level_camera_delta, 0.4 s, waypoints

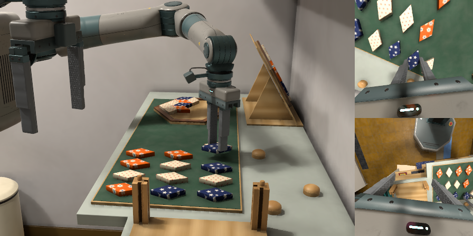R -216 237 723, 0 100 0, 37 0 93, 128. L 109 446 1094, 0 100 0, -48 0 88, 40. Base. Camera 500, 0 32 95, 100 0 0

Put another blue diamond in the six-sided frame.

R500500501500500500500 L459485654500479500490
